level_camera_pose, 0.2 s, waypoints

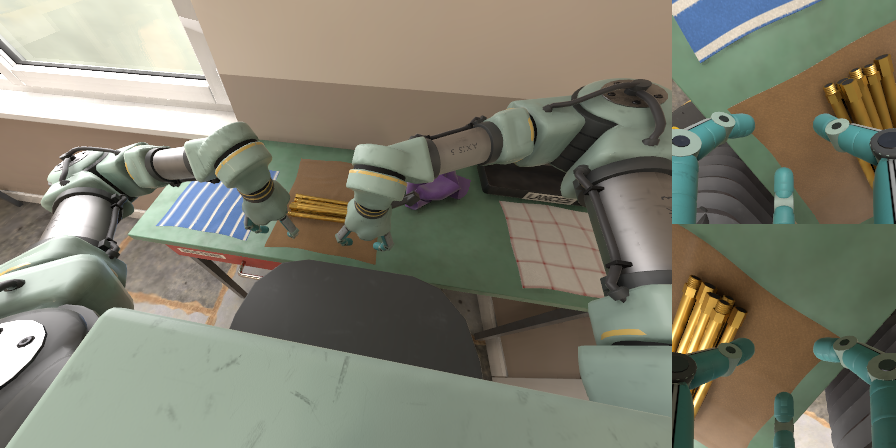R 66 450 269, 3 98 17, -16 17 -97, 56, tips 0 -36 146, 31 18 146, -31 18 146. L -136 447 301, 3 99 17, 16 -17 97, 56, tips 0 36 147, 31 -18 146, -31 -18 146. Base. Head 10 56. Camera 1248, 0 83 56, 100 0 0
R516612317503598517484517403056t500500500i500500500m500500500 L466612325503599517516483597056t500500500i500500500m500500500 B500500500 E500500

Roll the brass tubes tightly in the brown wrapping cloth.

R516614317503598517482517403057 L466614325502599517514483598056i500500501m500500501
